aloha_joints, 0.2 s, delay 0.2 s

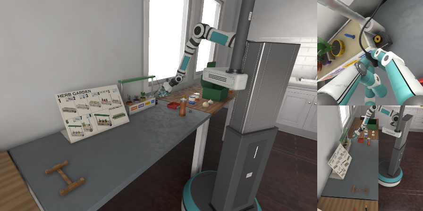R joints -19 64 95 -42 -28 -146, 679 298 127, 51 50 -70, -65 -31 -69, 33, tips 0 28 100, 14 -2 150, 14 19 147, -13 18 147, -10 -2 148. Torso joints 877. Base. Camera -679 843 547, 87 -35 -35, -36 -93 4
[-0.332, 1.112, 1.655, -0.735, -0.485, -2.550, 0.21, 0.000, 0.028, 0.100, 0.014, -0.002, 0.150, 0.014, 0.019, 0.147, -0.013, 0.018, 0.147, -0.010, -0.002, 0.148, 0.877, 0.000, 0.000, 0.000]

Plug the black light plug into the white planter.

[-0.175, 1.362, 1.401, -1.044, -0.988, -2.578, 0.21, 0.000, 0.027, 0.100, 0.001, -0.001, 0.145, 0.014, 0.019, 0.148, -0.013, 0.018, 0.147, 0.002, -0.001, 0.141, 0.877, 0.000, 0.000, 0.000]
